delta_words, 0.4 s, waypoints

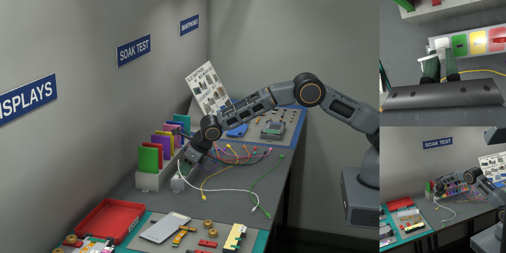R -17 727 1587, -47 87 15, 31 0 95, 13. Base. Camera 802, 0 34 94, 100 0 0

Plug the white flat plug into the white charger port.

R down 9 close 13 B500500500
